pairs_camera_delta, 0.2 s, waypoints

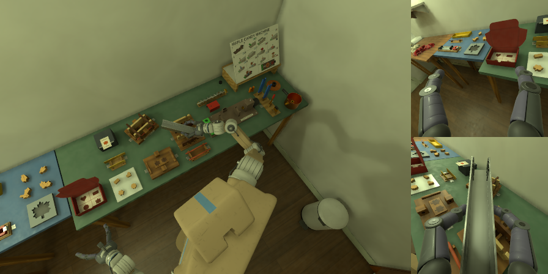R -134 -50 1260, -89 1 45, 17 -91 37, 39, tips 0 -27 145, 0 28 146. L -527 483 944, -83 -21 51, 52 -60 61, 126, tips 0 75 146, 0 -74 147. Base. Camera 1303, 1 -45 -89

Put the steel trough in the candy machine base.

R: position x=+0 y=+0 z=+0 rotation rx=-0.1 ry=-0.1 rz=+0.1 grip=-15 thumb thumb_x=+0 thumb_y=+32 thumb_z=-14 index index_x=+0 index_y=-47 index_z=-25 | L: position x=+0 y=+0 z=+0 rotation rx=-0.1 ry=-0.1 rz=+0.0 thumb thumb_x=+0 thumb_y=+0 thumb_z=+0 index index_x=+0 index_y=+0 index_z=+0 | base forward=-8 left=-12 turn_left=+0.5
